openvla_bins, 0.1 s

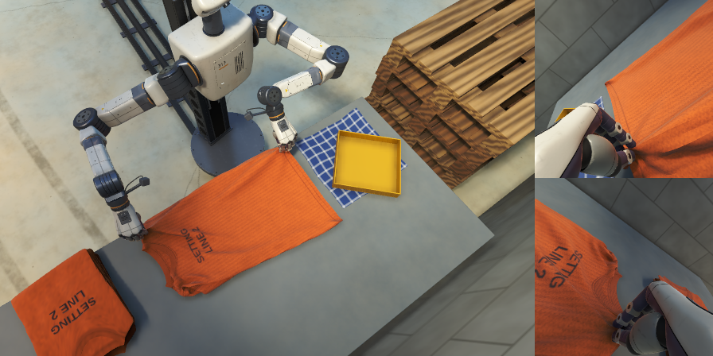R -435 191 1141, 4 48 88, 37 81 -46, 0, tips 15 36 126, 22 49 125, 4 49 127, -13 47 122, -28 49 109. L 58 -118 1286, 4 47 88, -52 -74 43, 0, tips 15 -39 125, 24 -51 126, 4 -49 126, -13 -47 122, -28 -49 109. Base. Camera 2006, 2 -40 -91

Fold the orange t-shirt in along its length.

128 126 124 127 129 129 0 128 128 128 128 128 128 128 128 128 128 128 128 128 128 128 128 127 124 127 129 128 0 128 128 128 128 128 128 128 128 128 128 128 128 128 128 128 128 128 128
